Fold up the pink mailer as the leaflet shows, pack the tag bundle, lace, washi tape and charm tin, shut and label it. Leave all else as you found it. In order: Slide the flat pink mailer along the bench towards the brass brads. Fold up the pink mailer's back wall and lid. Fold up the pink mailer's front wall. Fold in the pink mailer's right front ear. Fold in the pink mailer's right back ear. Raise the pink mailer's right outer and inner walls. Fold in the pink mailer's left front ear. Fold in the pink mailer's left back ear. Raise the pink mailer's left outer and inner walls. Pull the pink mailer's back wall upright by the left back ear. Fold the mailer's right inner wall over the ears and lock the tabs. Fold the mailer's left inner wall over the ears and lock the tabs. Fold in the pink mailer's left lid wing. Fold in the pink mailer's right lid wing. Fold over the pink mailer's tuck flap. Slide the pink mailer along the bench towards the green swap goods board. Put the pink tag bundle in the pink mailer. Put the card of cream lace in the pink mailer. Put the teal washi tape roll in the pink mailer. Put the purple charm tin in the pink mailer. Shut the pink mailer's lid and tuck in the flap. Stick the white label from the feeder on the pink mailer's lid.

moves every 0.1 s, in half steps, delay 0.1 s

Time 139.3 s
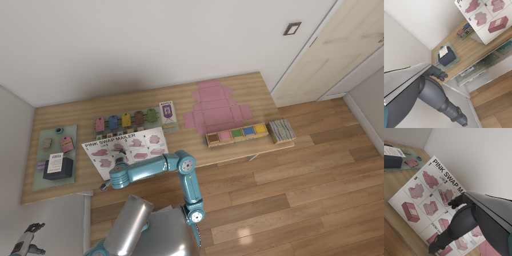C566 R417727302500600500462500593096t515488623i521606624m504606625e492704300 L328743220500600500538500407096t515512623i521394624m504394625e330756162

hold
E493499
E476495
E450489
E421483
E393478
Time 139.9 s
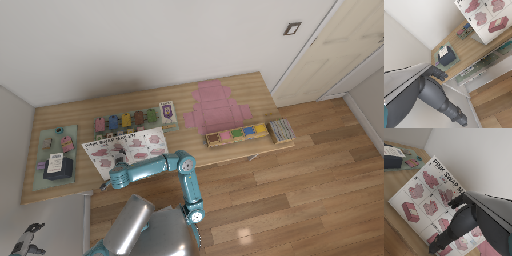C566 R417727302500600500462500593096t515488623i521606624m504606625e492704300 L328743220500600500538500407096t515512623i521394624m504394625e330756162

E370473
E351469
E338466
E332465
E334465
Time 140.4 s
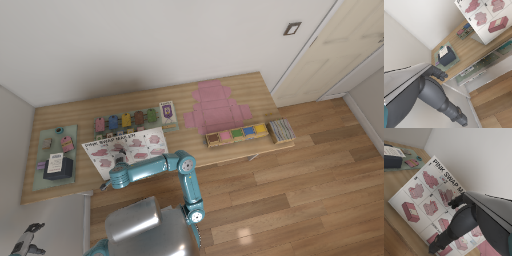C566 R417727302500600500462500593096t515488623i521606624m504606625e492704300 L328743220500600500538500407096t515512623i521394624m504394625e330756162

E342467
E357470
E377474
E402480
E432486
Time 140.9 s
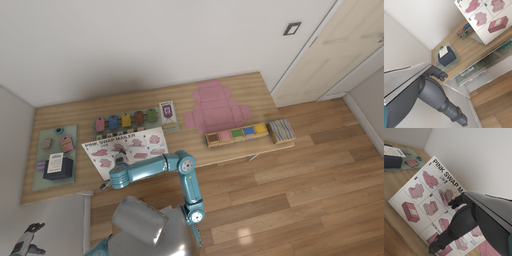C566 R417727302500600500462500593096t515488623i521606624m504606625e492704300 L328743220500600500537500407096t515512623i521394624m504394625e330756162

hold
hold
hold
hold
hold
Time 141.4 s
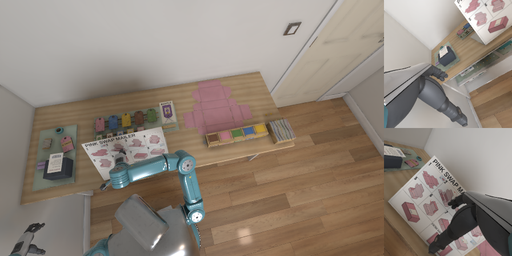C566 R417727302500600500462500593096t515488623i521606624m504606625e492704300 L328743220500600500537500407096t515512623i521394624m504394625e330756162

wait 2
L489514517508500504500
L474528538516498507500
L461542553525498511500
L455548561532498513500
L460546558532498513500
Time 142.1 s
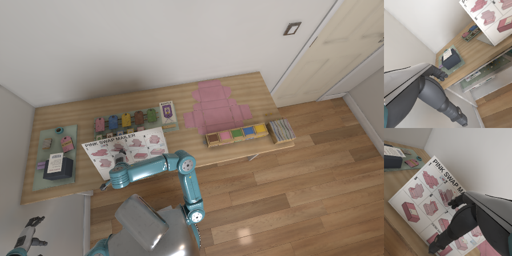C566 R417727302500600500462500593096t515488623i521606624m504606625e492704300 L322750229494599513538514409096t515512623i521394624m504394625e334760157

L468536545525498511500
L481520527514500507500
hold
hold
hold
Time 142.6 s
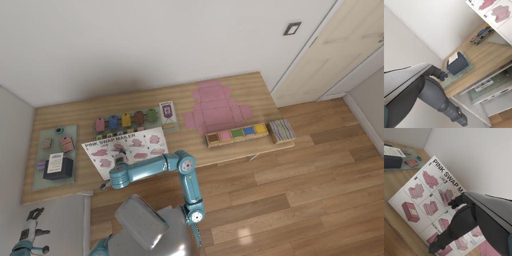C566 R417727302500600500462500593096t515488623i521606624m504606625e492704300 L316756238488596527537529412096t515512623i521394624m504394625e339766151

R500496500 L500498500
R500486497e493500504 L502488499e494498505
R502472496e488494505 L502472496503500500500e489492509
R503460495501500502500e490484501 L502460496e488480510
R502452496e491478495 L500452497e483472514
R500450497e488476492 L500450500e483466517
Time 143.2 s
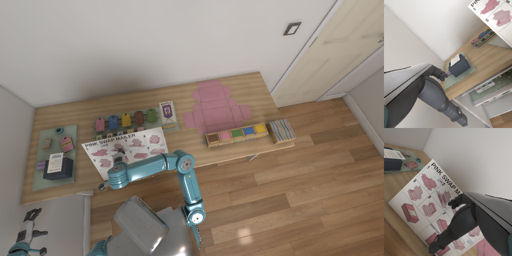C566 R417721301499600500462499593096t515488623i521606624m504606625e490703300 L316750237488595528537530412096t515512623i521394624m504394625e337764153

R500452500e491472489 L500450500e485462513
R502458499502500499500e495472491 L502458499e492464506
R500460500e497470490 L502460499e497462500
R500460500e497468490 L500458500e497458500
R500456500e498466488 L500454500e496454501
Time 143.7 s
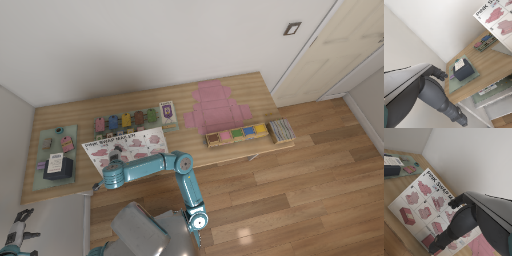C566 R417709301500600501462499593096t515488623i521606624m504606625e488695298 L316738237488595528537530412096t515512623i521394624m504394625e334754155

R500452500e497466487 L498452501e496452501
R498456501e497468487 L498458501e499456498
R498462501e497472490 L498462501e499460498
R498464501e498472491 L501462502e499460498
R500458503e497470490 L501458502e497456500
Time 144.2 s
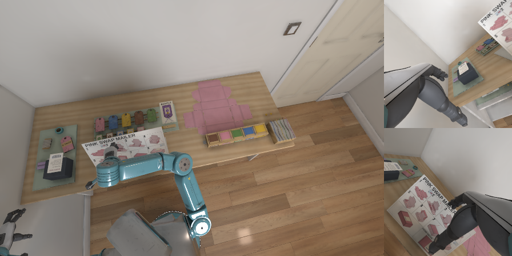C566 R417697301500600501462499593096t515488623i521606624m504606625e487687294 L316727237488595528537530412096t515512623i521394624m504394625e333742155

R500458503e494472490 L500458500e498458501
R498462504e492476491 L498460501e497458503
R498468504499500498500e491480492 L498466504e498464504
R500478503e496482495 L498476504498500501500e501470502
R498490501 Le501486504
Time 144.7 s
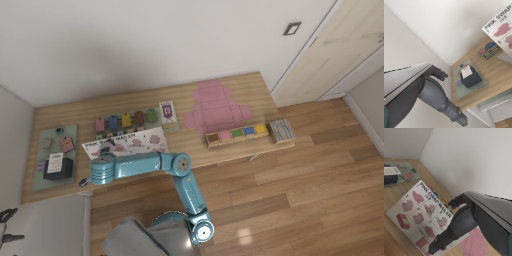C566 R417687301500600501462499593096t515488623i521606624m504606625e485680292 L316716237488595528537530412096t515512623i521394624m504394625e332732156

R498498501498500501500
hold
hold
hold
hold
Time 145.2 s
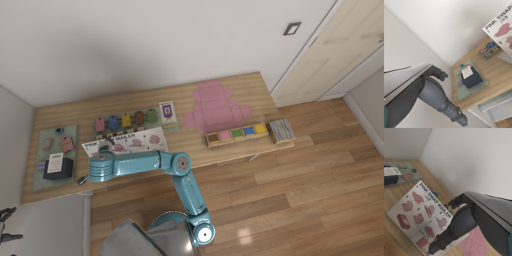C566 R417686302500600499462501593096t515488623i521606624m504606625e485679292 L316715238488596527537530412096t515512623i521394624m504394625e333730156

hold
L500500503499500498500 B500497500
B500492500
L503498500 B500487500
B500483499
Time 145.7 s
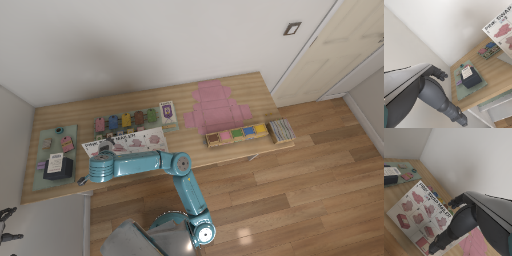C566 R418686302500600500462500593096t515488623i521606624m504606625e487678292 L317715238489596527537529412096t515512623i521394624m504394625e334730157

B500478499
B500474499
B500469499
B500465499
B500461499
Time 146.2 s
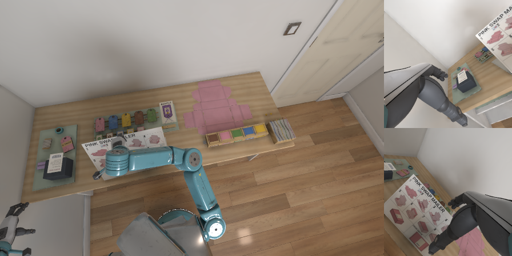C566 R430686307500600500463500593096t515488623i521606624m504606625e499678297 L329715243489596527537529412096t515512623i521394624m504394625e345730162

B500457499
B500453499
B500449499
B500446499
R501500502 B500443498
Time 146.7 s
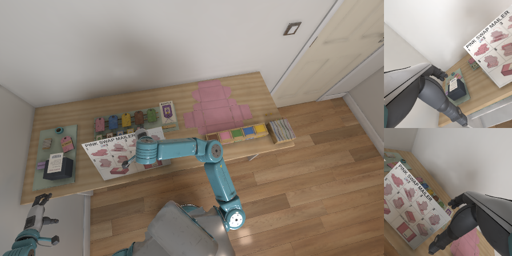C566 R453686316500600500463500593096t515488623i521606624m504606625e522678306 L352715253489596527537529412096t515512623i521394624m504394625e368730171

B500440498
B500437498
B500434499
B500432499
B500430498
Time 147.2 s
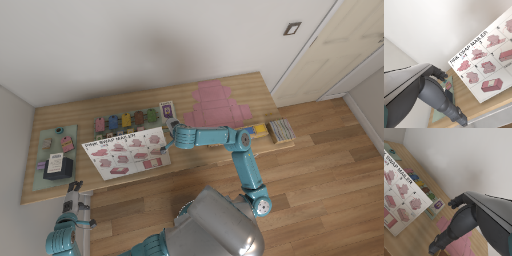C566 R485686329500600500464500593096t515488623i521606624m504606625e553678318 L383715266489596527536529411096t515512623i521394624m504394625e399730185

B499429498
B499428498
B500426498
B500425498
B500425498
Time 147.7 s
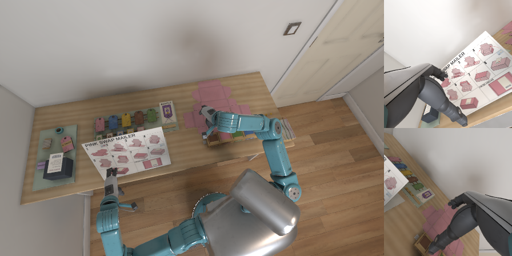C566 R522686343500600500464500593096t515488623i521606624m504606625e591678332 L420715281489596527535529411096t515512623i521394624m504394625e435730199

B500425498
B500425498
B500426498
B500427498
B500427498
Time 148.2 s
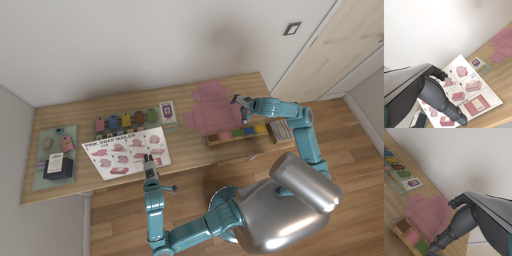C566 R562686358500600500465500594096t515488623i521606624m504606625e630678346 L459715297489596527535529411096t515512623i521394624m504394625e473730215

B500428498
B499430498
B499433498
B500435498
B500437498
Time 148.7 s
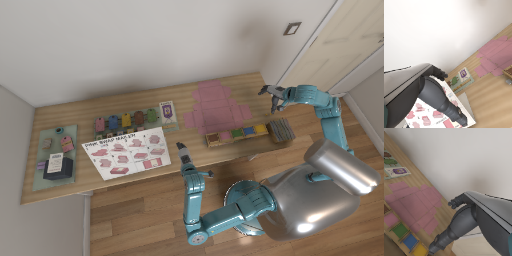C566 R599686372500600500466500594096t515488623i521606624m504606625e667678359 L496715311489596527534529411096t515512623i521394624m504394625e509730229

B500439499
B500442499
B500446499
B500449498
B500453498
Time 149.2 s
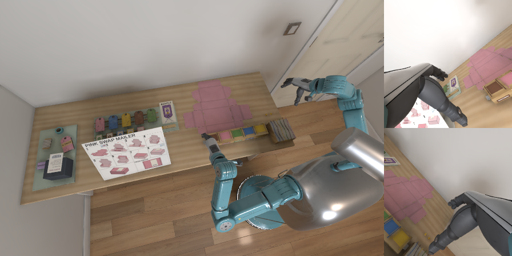C566 R630686383500600500466500594096t515488623i521606624m504606625e698678370 L527715323489596527534529410096t515512623i521394624m504394625e540730241

B500457499
B500461499
B500464499
B500469499
B500473500
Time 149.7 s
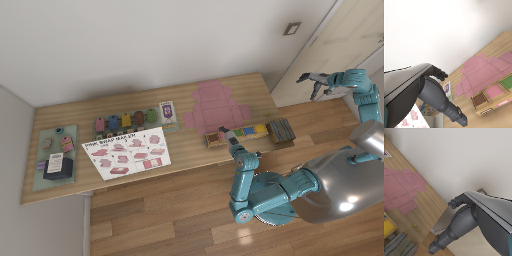C566 R653686391500600500467500594096t515488623i521606624m504606625e721678378 L549715332490596527533529410096t515512623i521394624m504394625e561730249

B500478500
B500483499
B500487499
B500492500
hold
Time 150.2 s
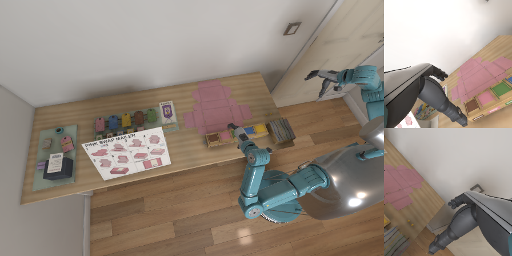C566 R664686395500600500467500594096t515488623i521606624m504606625e731678381 L559715336490596527533529410096t515512623i521394624m504394625e572730253

hold
hold
hold
hold
E505501
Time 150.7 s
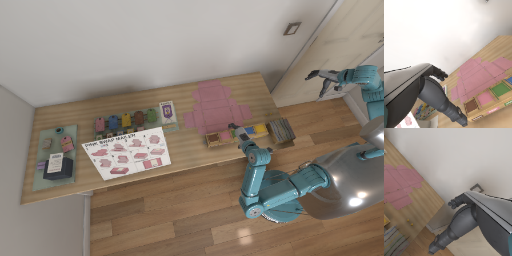C566 R664686395500600500467500594096t515488623i521606624m504606625e732678382 L560715336490596527533529410096t515512623i521394624m504394625e573730254

E523507
E552517
E586528
E616537
E638544
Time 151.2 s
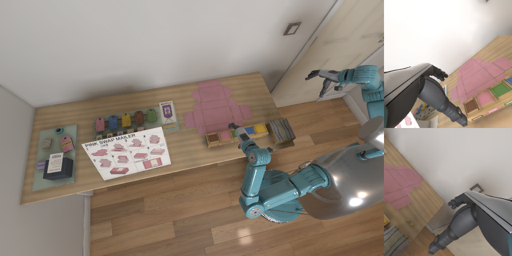C566 R664686395500600500467500594096t515488623i521606624m504606625e732678382 L560715336490596527533529410096t515512623i521394624m504394625e573730254

E649548
E651549
E641546
E621539
E593530
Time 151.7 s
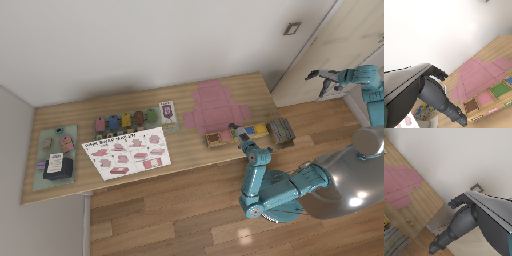C566 R664686395500600500467500594096t515488623i521606624m504606625e732678382 L560715336490596527533529410096t515512623i521394624m504394625e573730254

E558518
hold
hold
hold
hold
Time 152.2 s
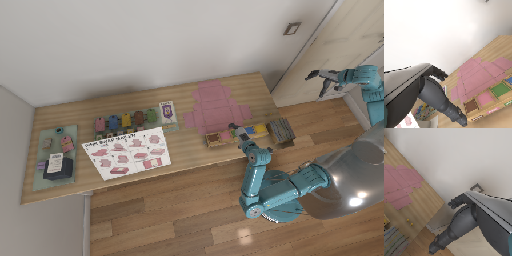C566 R664686395500600500467500594096t515488623i521606624m504606625e732678382 L560715336490596527533529410096t515512623i521394624m504394625e573730254

hold
hold
R505522510505498503500e523504512 L500516519503506499500
R513544522509496505500e552510522 L500534539506512501500
R522568534513494505500e575512526 L500552558509516501500
R526580539516492508500e580524530 L500562570511520502500
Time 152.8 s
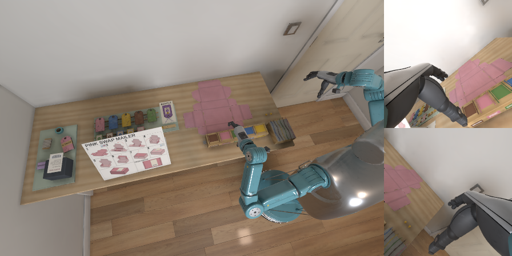C566 R666692398498600504465495594096t515488623i521606624m504606625e737679384 L560719341491595530528531409096t515512623i521394624m504394625e573731253

R526586539518490509500e576542532 L500568574513522501500
R527588540517490510500 L500570574513524501500
R526590542515492509500 L499568576513524501500
R526590542516492508500 L500568577513524501500
R525588540518492509500 L500568577513524501500
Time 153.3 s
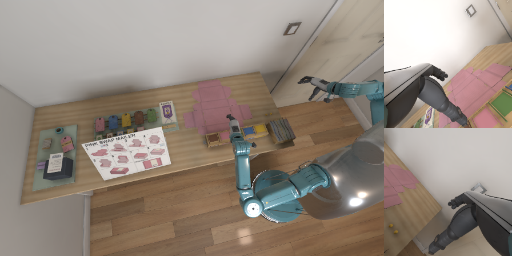C566 R672715409489597519459478588096t515488623i521606624m504606625e756691392 L560737361498591541509541409096t515512623i521394624m504394625e573732254

R526584539518492509500 L502564574512522500500
R521568531515494507500 L500550558511516502500
R514550523509496505500 L496538542508512502500
R512540519507496504500e515520498 L494530534506510501500e489424538
R512540519507496504500e527530498 L492528533506508501500e490448543
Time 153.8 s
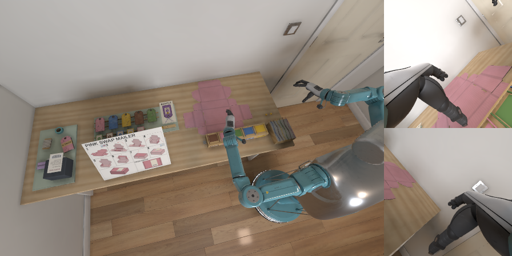C566 R677732418482593531456464582096t515488623i521606624m504606625e769706394 L561750377505587548494549413096t515512623i521394624m504394625e569717262

R514540520509496505500e525540497 L498530534504508500500
R514542520511496504500 L500526531504508500500
R515550521511496504500 L502526527504508500500
R515550525509494505500 L501522526504508500500
R515552525509494505500 L502516515
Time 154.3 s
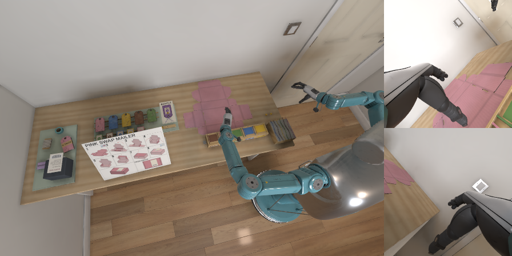C566 R680744423477590538454455577096t515488623i521606624m504606625e776715393 L560757385508585551487552416096t515512623i521394624m504394625e567710272

R514550523511496504500
R511534513 L500500500
hold
hold
R500500500
hold
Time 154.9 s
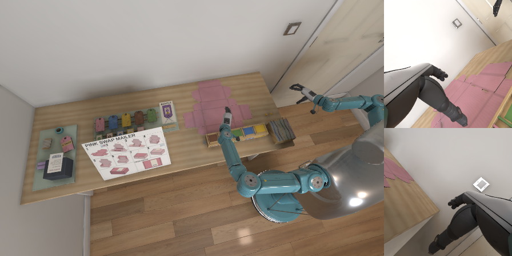C566 R683752427473587542454450573096t515488623i521606624m504606625e781723391 L560758386508585552486553416096t515512623i521394624m504394625e567712275

B502498499
B509491496
B516484492
B518483492
B511490495
hold
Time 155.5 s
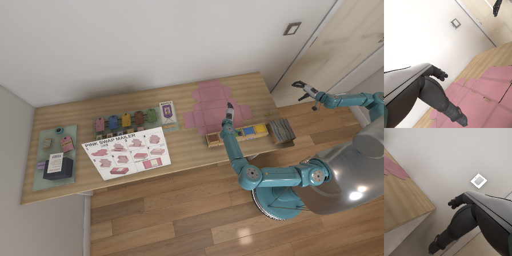C566 R689753435474587542455450574096t515488623i521606624m504606625e786723396 L566758396509585552484552416096t515512623i521394624m504394625e570712284

hold
hold
hold
hold
hold
